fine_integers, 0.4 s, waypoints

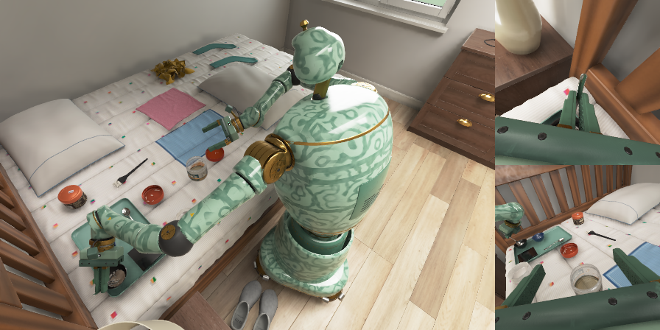R 503 213 211, 36 88 -32, 93 -38 0, 110. L 272 786 98, -59 51 -63, 65 76 0, 7. Base. Camera -158 587 923, 48 -44 -76, -65 -76 2
50258,21272,21066,-17634,-11853,-12671,10982,27212,78552,9829,-7823,-21353,-3780,671,0,0,0

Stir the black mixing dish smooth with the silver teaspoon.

50167,21350,21165,-17648,-11795,-12777,10982,28673,79933,9029,-10773,-21680,-4288,0,1,29,-10
